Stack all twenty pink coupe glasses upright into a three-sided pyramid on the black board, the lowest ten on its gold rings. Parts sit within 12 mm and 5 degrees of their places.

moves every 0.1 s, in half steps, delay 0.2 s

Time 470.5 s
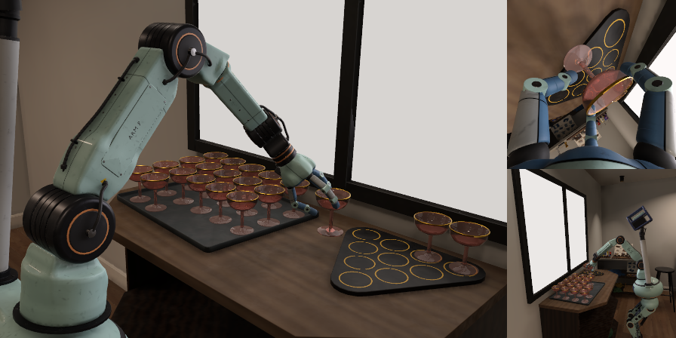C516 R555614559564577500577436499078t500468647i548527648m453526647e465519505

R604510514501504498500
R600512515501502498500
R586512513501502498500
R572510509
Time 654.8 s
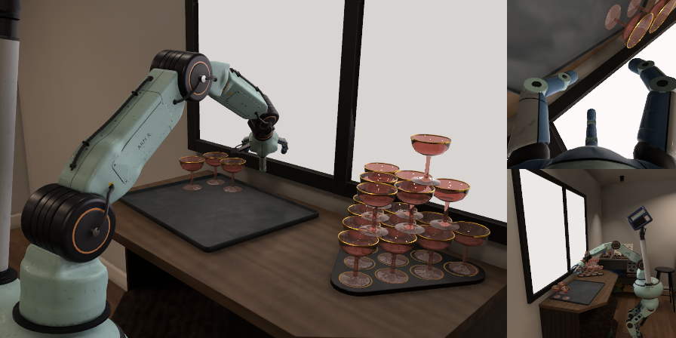C516 R512604633507570571507428569095t500468647i558533647m442533647e462531521

B500528501
B500532501
B500534500
B500534500
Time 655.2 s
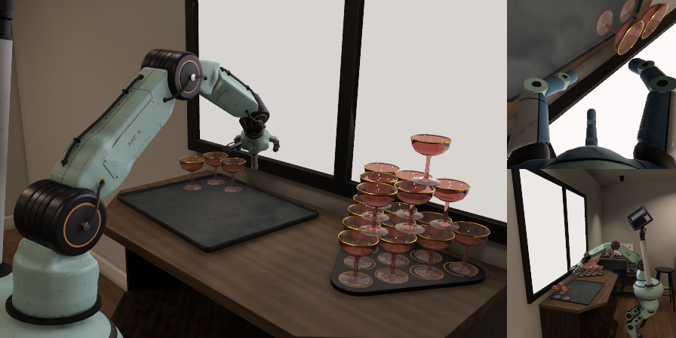C516 R503604642507570571507428569095t500468647i558533647m442533647e454531529

B500534501
B500532501
B500530501
B500527500
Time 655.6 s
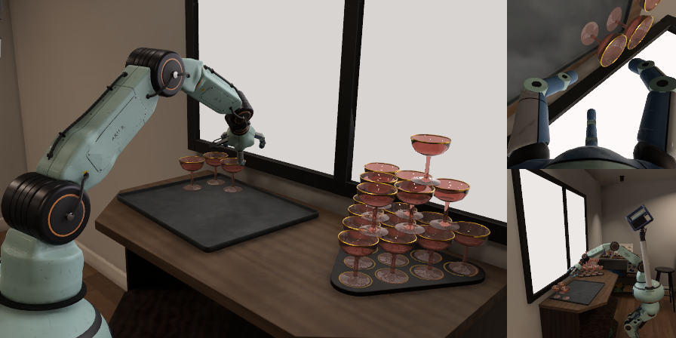C516 R492604653507570571506428570095t500468647i558533647m442533647e443531540

B500522500
B500516500
B500511500
hold
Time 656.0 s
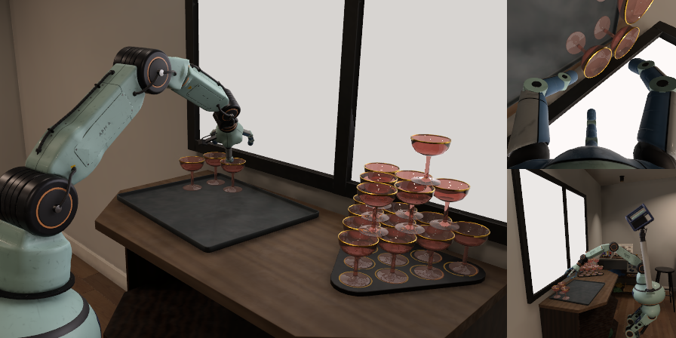C516 R485604661507570571506429570095t500468647i558533647m442533647e436531547

hold
hold
hold
hold
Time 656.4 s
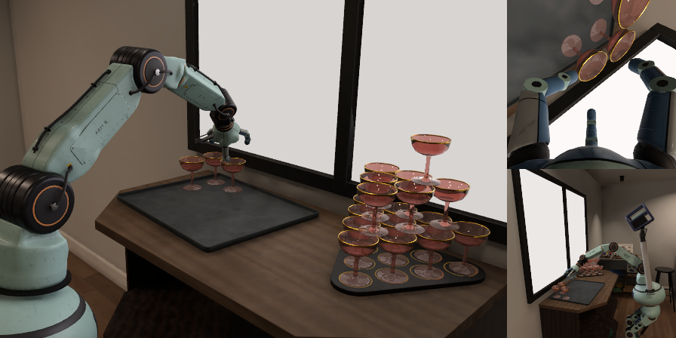C516 R484604661507570571506428570095t500468647i558533647m442533647e436531548

R501510504
R503524509
R506540516
R506552521
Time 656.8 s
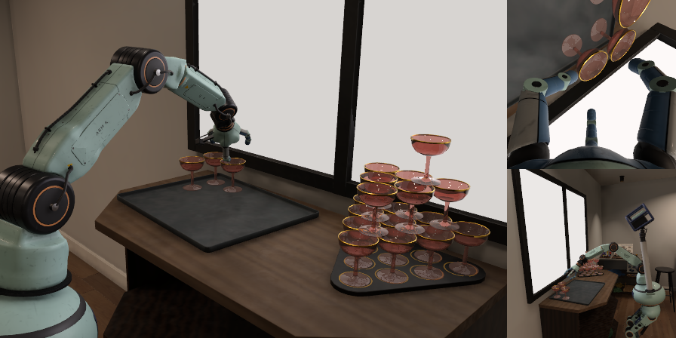C516 R485606662507570571506428570095t500468647i558533647m442533647e436532549

R508556523
R507556525500502500500
R504552528
R504544530
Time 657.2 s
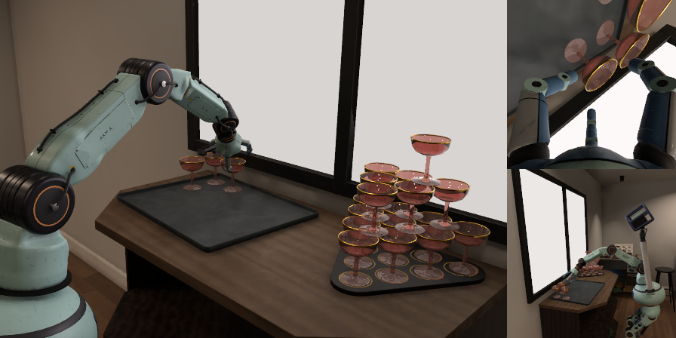C516 R486617666507570571506429570095t500468647i558533647m442533647e439542555

R503532526
R502520521
R500510515
R500506508
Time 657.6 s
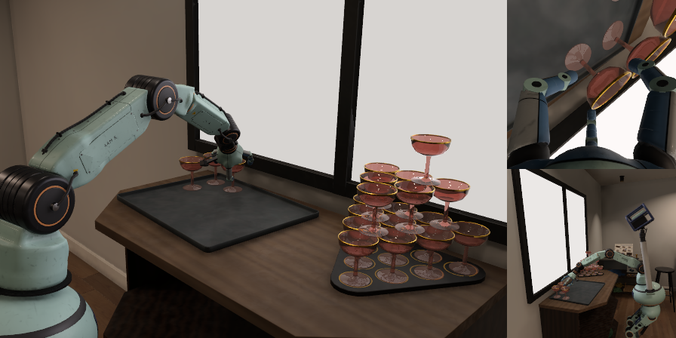C516 R487626672507570571507429570095t500468647i558533647m442533647e440550559

hold
hold
hold
Ri494497501m506496501
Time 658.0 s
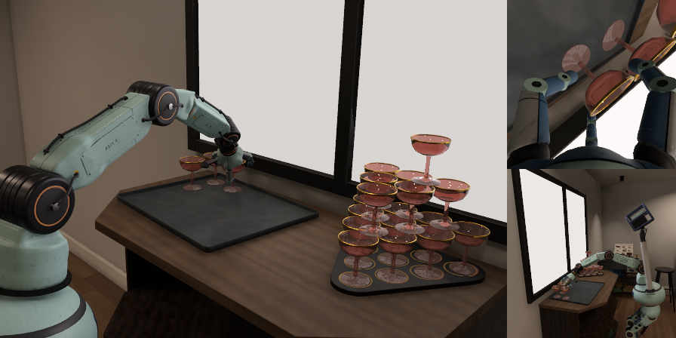C516 R487627674507570571507429570095t500468647i558533647m442533647e440552560

hold
Ri494497501m506496501
Ri494497501m506497501
hold
Rm504498500
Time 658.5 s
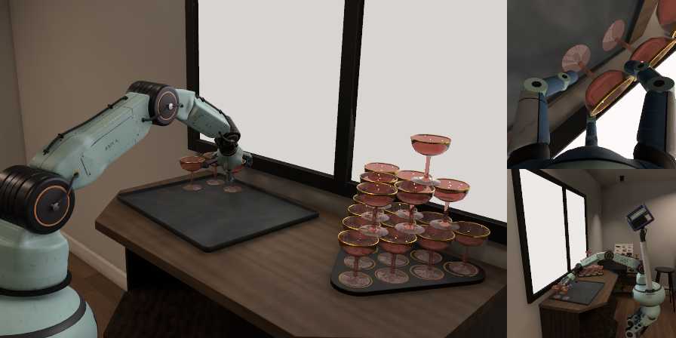C516 R487627674507570571507429570085t500468647i552530648m449529648e440552560

Ri498499500
hold
Rm502499500
Ri499499499m502499499
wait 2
R500492500m503499499
R501484498m504499500
R502468494m505499500
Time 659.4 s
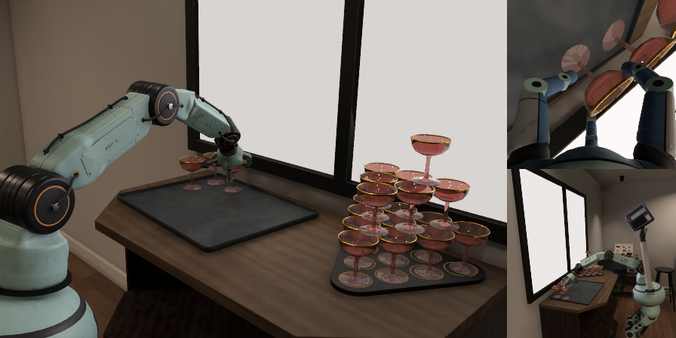C516 R487627674507570571507429570080t500468647i550528648m453527647e440552560

R504454487500504500500m506499500
R512440474500510500500m506499500
R523436459500514500500
R535436444500520500500
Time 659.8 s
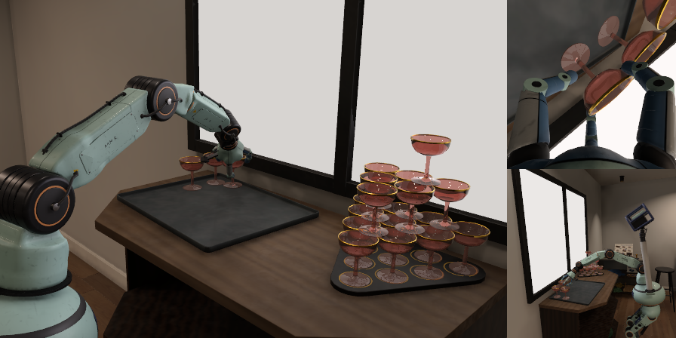C516 R488619672509570571509429570079t500468647i551528647m455525647e439544557

R545440432500526500500
R552446424498530499500
R555452420498530499500
R560456418500528500500
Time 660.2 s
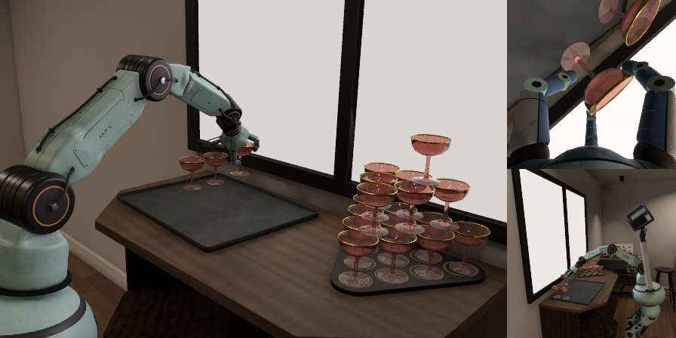C516 R497605659520570569520428567079t500468647i552528647m456525647e437531547

R562460418500528500500
R561464420498528499500
R562464418498528499500
R559464419500528500500
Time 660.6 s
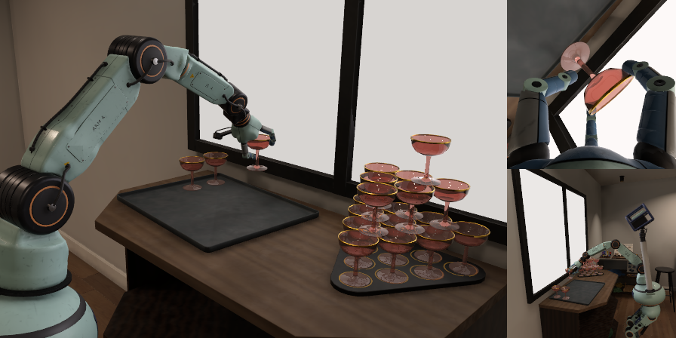C516 R510596641535570563534428561079t500468647i552528647m456525647e436521537

R561462420500528500500
R561462420498528499500
R562462418498530499500
R561460420500530500500
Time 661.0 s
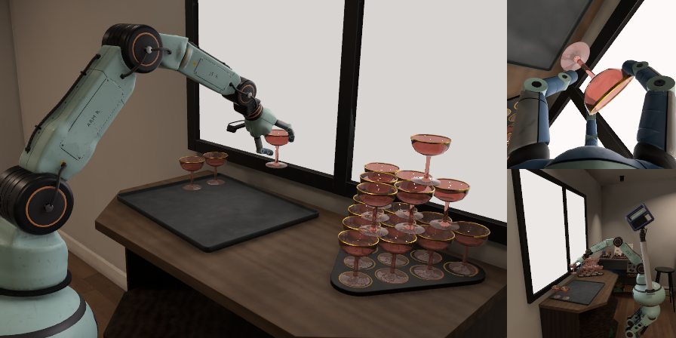C516 R524588623547570554546428553079t500468647i552528647m456525647e436516529

R561460422500530500500
R561456420498530499500
R561458420498530499500
R559460421500530500500
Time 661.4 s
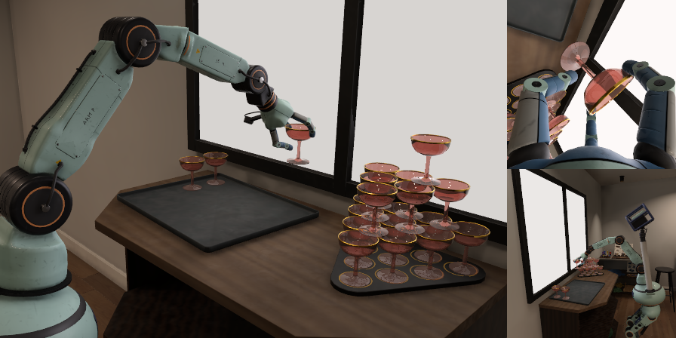C516 R539578602559570541558429540079t500468647i552528647m456525647e436513524

R561460422500532500500
R561462420500532500500
R562466418498534499500
R562474418498534499500
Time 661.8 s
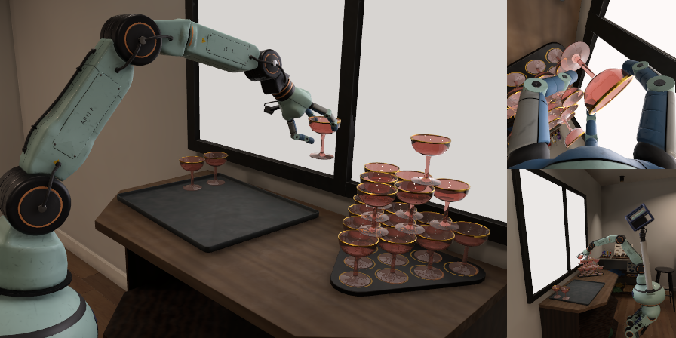C516 R551570587565570528565429527079t500468647i552528647m456525647e439513520

R564480419499534498500
R566486419501532498500
R566494424500532500500
R560500436498526499500
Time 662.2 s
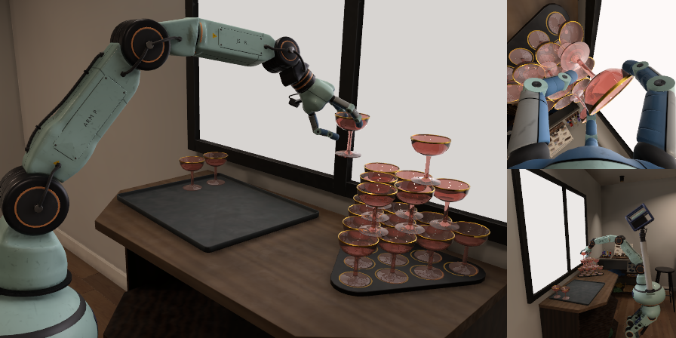C516 R565565568570570511570429510079t500468647i552528647m456525647e446517519

R553504453499520498500
R540504470501514498500
R528504483
R517502492
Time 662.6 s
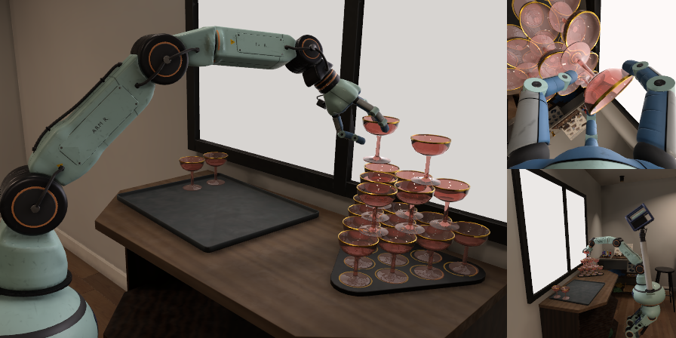C516 R578565554571571498571429497079t500468647i552528647m456525647e455525519

R509502498
hold
hold
hold
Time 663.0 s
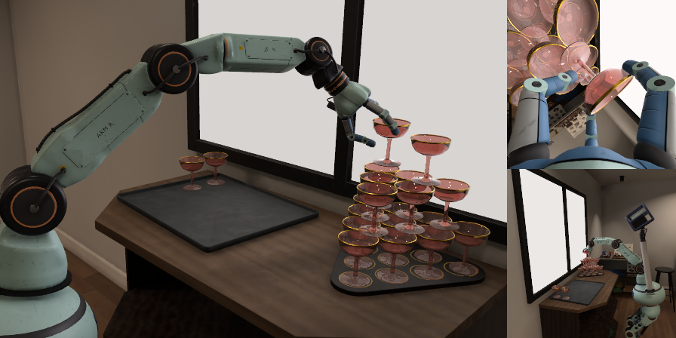C516 R581566553571570498570429496079t500468647i552528647m456525647e457527519

R502502501
R506508502
R510516501
R510520501
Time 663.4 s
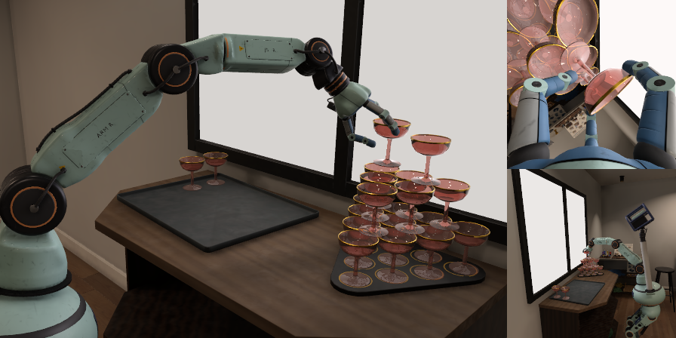C516 R581567553571570498570429496079t500468647i552528647m456525647e457528520

R510520501
R508518500
R504512499
R500506500
